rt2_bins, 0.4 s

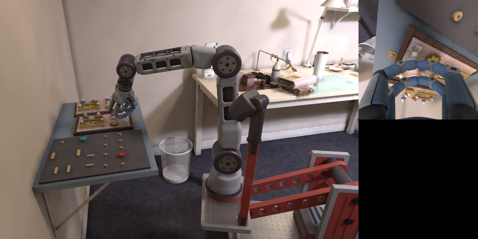R 762 -30 869, 26 -21 -94, 64 77 1, 0, tips 19 -8 131, 18 4 130, -18 5 131, -18 -6 131. Base. Camera 387 1019 1382, 9 -89 -44, -99 -11 0

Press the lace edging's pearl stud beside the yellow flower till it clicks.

0 124 126 113 128 128 128 255 128 127 127 128 128 128 128 128 128 128 127 128 128 128 128
